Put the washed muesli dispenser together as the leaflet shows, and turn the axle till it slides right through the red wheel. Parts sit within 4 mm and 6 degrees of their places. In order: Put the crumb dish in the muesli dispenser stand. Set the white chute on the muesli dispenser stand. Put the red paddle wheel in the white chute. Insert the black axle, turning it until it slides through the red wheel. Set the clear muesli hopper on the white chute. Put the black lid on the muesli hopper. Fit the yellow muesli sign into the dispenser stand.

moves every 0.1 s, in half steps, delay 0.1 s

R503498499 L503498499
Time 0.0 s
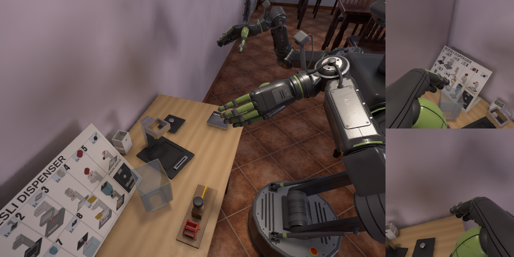C543 R536601487443562447429494570096t515488623i521606624m504606625r487607622l472604602e620634523 L525590368441564548571513570096t515512623i521394624m504394625r487393622l472396602e577588291

R503492499 L503492499
R503478499e500482500 L503478499e500482500
R501462498e500466500 L503462499e500464500
R503450499e498454499 L503450499e499454502
R503448499e496452499 L503448499e499454502
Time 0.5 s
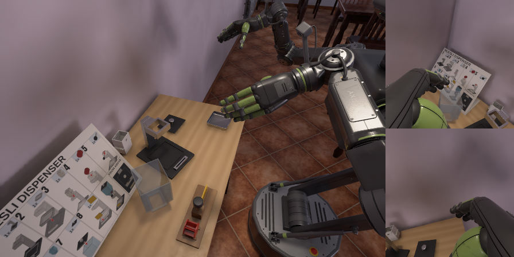C543 R536594487443562447428494570096t515488623i521606624m504606625r487607622l472604602e619627523 L525583368441564548571513570096t515512623i521394624m504394625r487393622l472396602e577581291

R502452501e497454501 L503452499e499456502
R503458499e500460500 L503458499e500460500
R503466499e504466501 L503466499e500464500
R503480499e507478500 L503480499e501474498
hold
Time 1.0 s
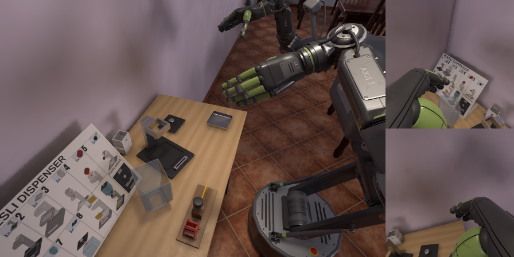C543 R536584487443563447429494570096t515488623i521606624m504606625r487607622l472604602e620616523 L525573368441565548571513570096t515512623i521394624m504394625r487393622l472396602e577571291

hold
hold
hold
L513498506500510490500
L525502513499520480500
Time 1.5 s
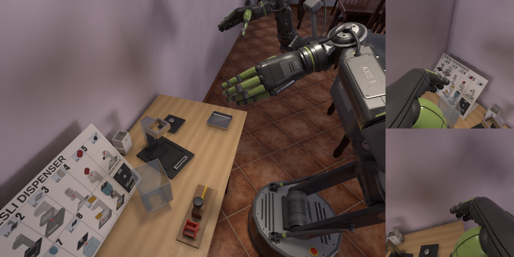C543 R536584487443563447429494570096t515488623i521606624m504606625r487607622l472604602e620617523 L526573369444566550573511568096t515512623i521394624m504394625r487393622l472396602e578571291

L542500517498526474500
L554500520498528472500
L568500525497532469500
L580500528497534466500
L591500531497534466500
